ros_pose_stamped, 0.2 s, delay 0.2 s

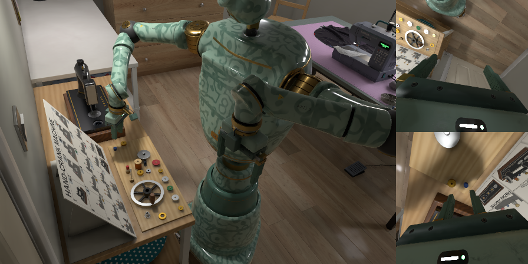R 384 -345 97, 6 -7 -100, 85 53 2, 36. L 338 258 381, 0 0 -100, 0 100 0, 110. Base. Camera 802 599 940, -53 -57 -63, -77 64 7
right_pose: {position: {x: 0.3842, y: -0.3453, z: 0.0966}, orientation: {x: 0.486, y: 0.872, z: -0.017, w: 0.047}}
right_gripper: {position: 0.0363}
left_pose: {position: {x: 0.3383, y: 0.2580, z: 0.3812}, orientation: {x: 0.000, y: 1.000, z: 0.001, w: 0.002}}
left_gripper: {position: 0.1100}
base: {forward: 0.0000, left: 0.0000, turn_left: 0.000}

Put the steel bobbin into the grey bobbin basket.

right_pose: {position: {x: 0.3689, y: -0.2480, z: 0.0925}, orientation: {x: 0.392, y: 0.919, z: -0.013, w: 0.050}}
right_gripper: {position: 0.0364}
left_pose: {position: {x: 0.3383, y: 0.2582, z: 0.3812}, orientation: {x: 0.000, y: 1.000, z: 0.000, w: 0.002}}
base: {forward: 0.0003, left: 0.0001, turn_left: 0.000}
